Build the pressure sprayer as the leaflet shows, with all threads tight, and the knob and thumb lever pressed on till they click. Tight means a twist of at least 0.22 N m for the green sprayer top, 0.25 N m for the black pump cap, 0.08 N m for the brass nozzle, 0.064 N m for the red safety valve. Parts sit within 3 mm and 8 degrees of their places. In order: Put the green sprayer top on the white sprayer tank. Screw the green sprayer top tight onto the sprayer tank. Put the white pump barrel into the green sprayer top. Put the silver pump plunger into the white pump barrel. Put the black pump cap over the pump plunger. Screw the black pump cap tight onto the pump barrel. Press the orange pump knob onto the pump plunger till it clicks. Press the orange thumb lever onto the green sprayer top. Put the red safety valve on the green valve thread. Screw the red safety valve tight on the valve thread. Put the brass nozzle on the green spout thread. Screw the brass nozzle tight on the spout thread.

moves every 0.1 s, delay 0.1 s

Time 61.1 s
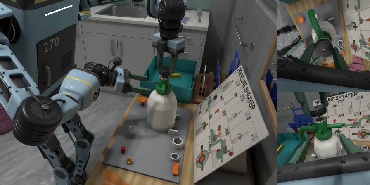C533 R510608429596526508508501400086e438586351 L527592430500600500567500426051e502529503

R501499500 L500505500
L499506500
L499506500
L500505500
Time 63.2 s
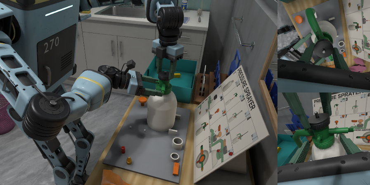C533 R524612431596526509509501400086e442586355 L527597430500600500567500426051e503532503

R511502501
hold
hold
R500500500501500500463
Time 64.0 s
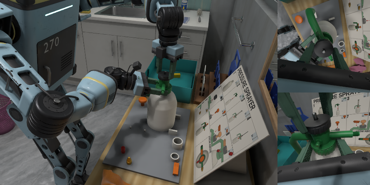C533 R528613431596526509509502400063e444586357 L527597430500600500567500426051e503532503

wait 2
L500500500501525500500
L500500500501549500500
L500500500501558500500
L500500500501558500500
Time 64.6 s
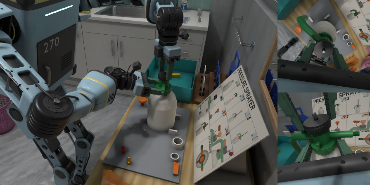C533 R528613431596526509509502400063e443586357 L527597430501600500526500403051e503533503

L500500500501558500500
L500500500501559500500
L500500500501559500500
L500500500501558500500
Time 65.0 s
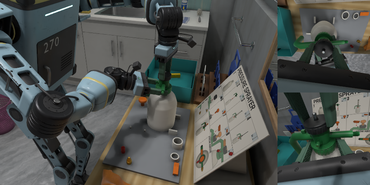C533 R528613431596526509509502400063e443586357 L527597430501600500451501413051e504536504

L500500500501559499500
L500500500501559499500
L500500500501559499500e500500500
L501500500501558499500
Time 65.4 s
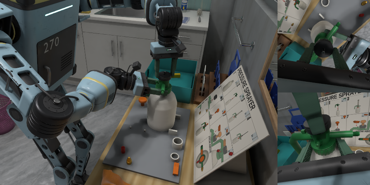C533 R528613431596526509509502400063e443586357 L526597430501600500400501493051e504538504

L501500500501559498500
L501500500501559499500
L500500500500559499500
L500500500500558499500
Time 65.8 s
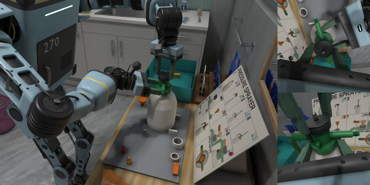C533 R528613431596526509509502400063e444586357 L527598430501600500431501572051e504539504

L500500500500559499500
L501500500500559500500
L501500500500559500500
L500500500500558500500
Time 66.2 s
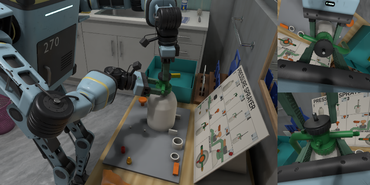C533 R528613431596526509509502400063e444586357 L527598430502600500502500600051e504541505

L500500500501558500500
L501500500501556500500
L501500500501541500500
L501500501501524500514
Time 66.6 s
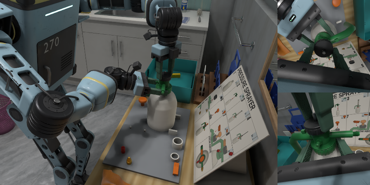C533 R528613431596526509509502400063e444586357 L527598430501600499582500558051e505542505

L500500500501511500512
R500500500 L500500500500504500500
hold
L500500500500496500500e500496499
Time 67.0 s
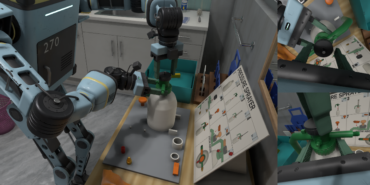C533 R528613431596526509509502400063e444586357 L527598430501600499590500544063e505543505

L500500500500475500500
L500500500500454500500
L499500500500444500500
L499499499499442500500
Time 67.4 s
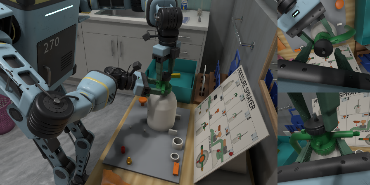C533 R528613431596526509509502400063e444586357 L527598430501600499560500580063e505541505

L500499499499442500500
L500500500499442500500
L500500500500442500500
L500500500500442501500e499494499
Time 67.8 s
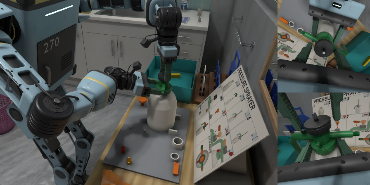C533 R528613431596526510509502400063e444586357 L527598430502600499477501597063e504541505

L500500500499442500500
L500500500499443500500
L500500500499443500500
L501500499500442500500
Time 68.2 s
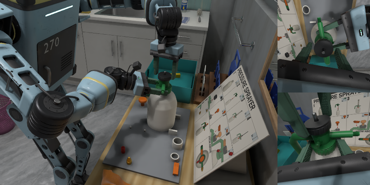C533 R528613431596526510509502400063e444586357 L527598430502600499411502546063e504539505

L500500499500442500500
L500500500500442500500
L500501501499442500500
L500501500499442500500e498494499
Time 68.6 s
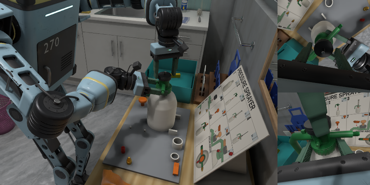C533 R528613431596526510509502400063e444586357 L527598430502600500408502461063e504538504

L500500500500443500500
L501499500500443500500
L500501501500442500500
L501500501500442500500
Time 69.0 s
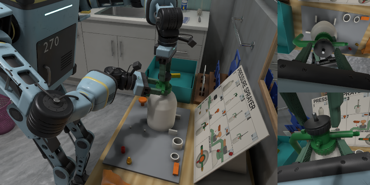C533 R528613431596526509509502400063e443586357 L527598430501600501460501408063e503536503

L500500500500442500500
L500500500500442500500
L500500500500442500500
L500500501500442500500e499492500
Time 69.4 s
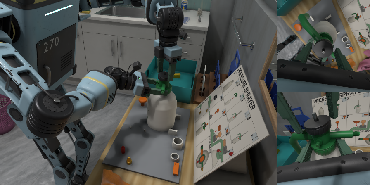C533 R528613431596526509509502400063e443586357 L527598430500600501545500411063e503534503

L500500501499442500500
L500500501500446500500
L500499500500466500500
L499500500500488500500
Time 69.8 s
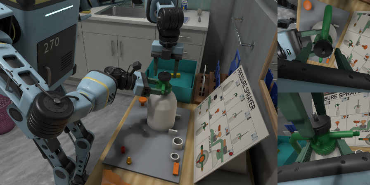C533 R528613431596526509509502400063e444586357 L527598430500600500598500481063e503531503

hold
hold
L500501499
L499501499500500500475
L499501499
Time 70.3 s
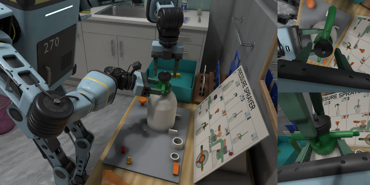C533 R528613431596526509509502400063e444586357 L527598430500600500599500485063e502531503

hold
hold
L500500500500504500500
L500500500500524500500
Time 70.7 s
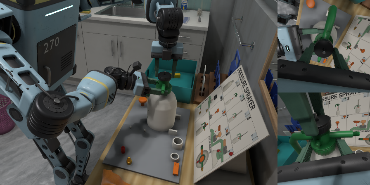C533 R528613431596526509509502400063e444586357 L527598430500600500599500485051e502531503

L500500500500545500500
L500500500500555500500
L500500500500557500500
L499500500500557500500
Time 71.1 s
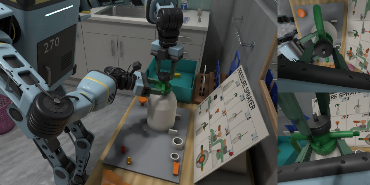C533 R528613431596526509509502400063e444586357 L527598430500600500576500435051e503533503

L499500500500557500500
L499500500500557500500
L500500500500557500500
L500500500500556500500e500502500
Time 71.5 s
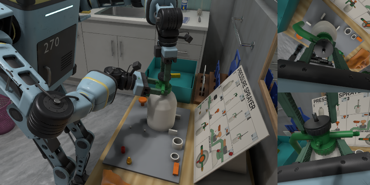C533 R528613431596526509509502400063e444586357 L527598430501600500511500401051e504536504

L500500500500556500500
L500500500500557500500
L500500500500557500500
L500500500500557500500
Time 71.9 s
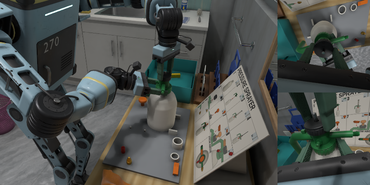C533 R528613431596526509509502400063e443586357 L527598430501600500425501434051e504537504

L500500500500557500500
L500500500500557500500
L500500500500556500500
L500500500500556500500
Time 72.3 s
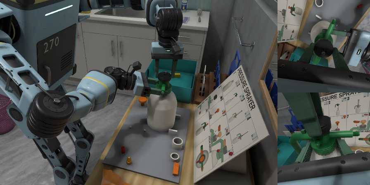C533 R528613431596526509509502400063e444586357 L527598430501600500401501514051e504539504

L500500500500557500500
L500500500500557500500
L500500500500557500500e500499500
L500500500500556499500
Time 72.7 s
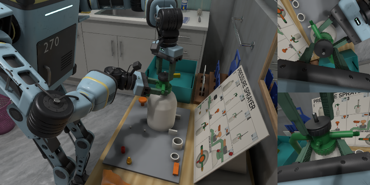C533 R528613431596526509509502400063e444586357 L527598430500600500445501584051e504541504

L500500500500556499500
L500500500500557500500
L500500500500557500500
L500500500500557500500
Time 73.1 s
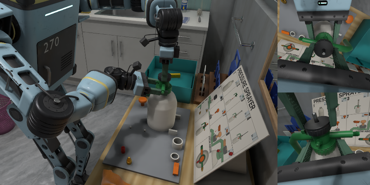C533 R528613431596526509509502400063e444586357 L527599430501600499516500599051e504541505

L500500500500555500500
L500500500500540499500
L500500500500523499514
L500500500500510500512
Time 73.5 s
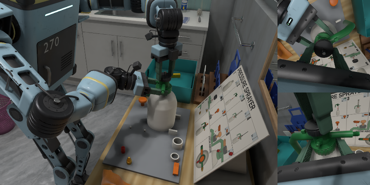C533 R528613431596526509509502400063e444586357 L527599430501600499585500552051e504543505

L500500500500503500500
hold
L500500500500496500500
L500500500500476500500
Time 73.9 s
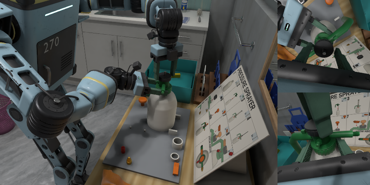C533 R528613431596526509509502400063e444586357 L527599430501600499590500544063e505543505

L500500500500454500500
L500500500500444500500
L500500500500442500500e499494499
L500500500500442500500
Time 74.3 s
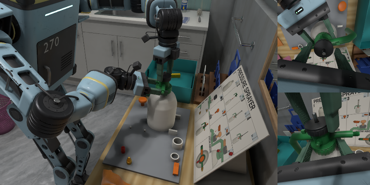C533 R528613431596526509509502400063e444586357 L527599430501600499552500586063e504542505

L500499499500441500500
L500501500500442500500
L500500500500442500500
L500499500499442500500
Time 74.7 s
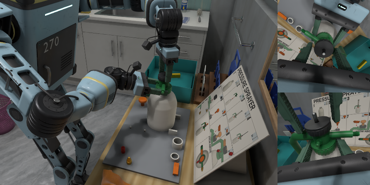C533 R528613431596526510509502400063e443586357 L527599430501600500467500595063e504541504

L500499500499442500500
L500500500500442500500
L500500500500442500500e500494499
L500500500500442500500
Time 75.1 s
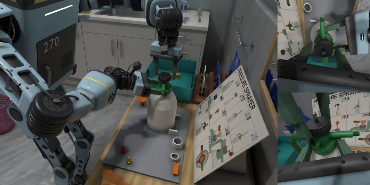C533 R528613431596526509509502400063e443586357 L527599430501600500407501536063e504540504

L500500500500442500500
L500499500500441500500
L500500500500442500500
L500500500500442500500
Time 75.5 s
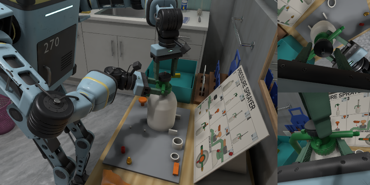C533 R528613431596526509509502400063e444586357 L527599430500600500413500451063e504538504

L500500500500442500500
L500500500500442500500e498492500
L500500500500442500500
L500500500500442500500
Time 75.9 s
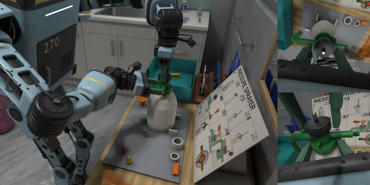C533 R528613431596526509509502400063e444586357 L527599430500600500471500404063e504536504

L500501500500442500500
L500500501500442500500
L500500501500442500500
L500500500501442500500
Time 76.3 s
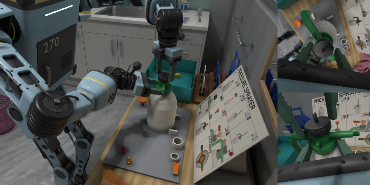C533 R528613431596526510509502400063e444586357 L527599430500600500555500416063e503534503

L500500500501446500500
L500500500500466500500
L500500500500488500500
hold
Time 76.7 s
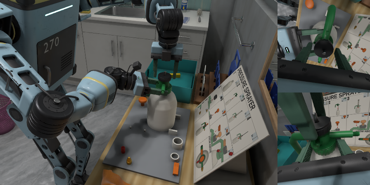C533 R528613431596526510509502400063e444586357 L527599430500600500599500485063e503532503

hold
L500500500500500500475
hold
hold
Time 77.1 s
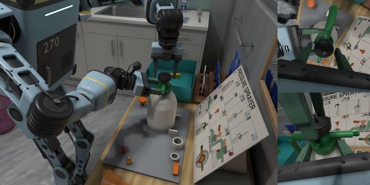C533 R528613431596526510509502400063e444586357 L527599430500600500599500486061e503532503

hold
L500500500500514500500
L500500500499537500500
L500500500499553500500
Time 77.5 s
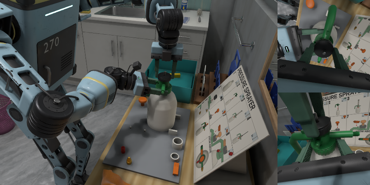C533 R528613431596526509509502400063e444586357 L527599430500600500598500479051e503532503

L500500500500558500500
L500500499500559500500
L499499499500559500500
L499499500499559500500e501501502
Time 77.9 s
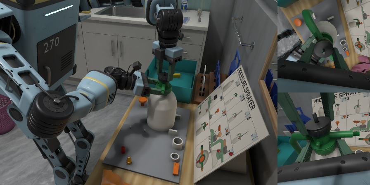C533 R528613431596526509509502400063e444586357 L527599430500600500559500419050e503535503

L499500500499559500500
L500499500500559500500
L500499499500559500500
L500499499500559500500
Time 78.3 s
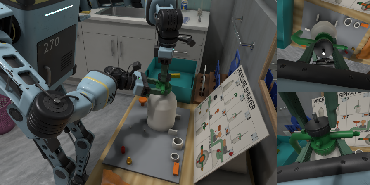C533 R528613431596526509509502400063e444586357 L527599430501600500464500407050e504536504

L500500500499558500500
L500500500499558500500
L500499500500559500500
L500499500500559500500
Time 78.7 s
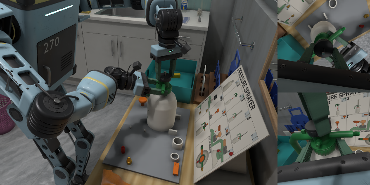C533 R528613431596526509509502400063e444586357 L527599430501600499405501468050e504539504

L500499500500559500500
L500500500500559500500
L500500500500559499500e500499500
L500499500500559499500
